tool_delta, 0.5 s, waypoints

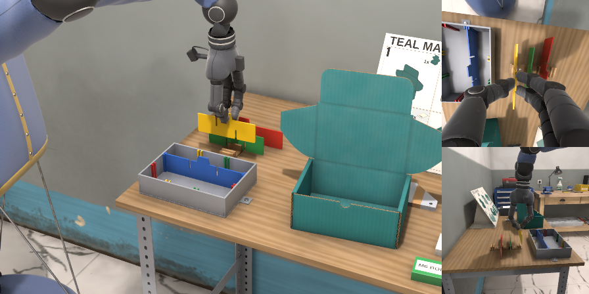R -2 798 1525, 4 100 6, 44 -7 90, 0, tips 0 -10 176, 15 9 177, -15 10 178. Camera 924, -1 50 86, 100 2 0

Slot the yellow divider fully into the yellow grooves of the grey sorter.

R515446467502504432500t500517491i500486494m500486494
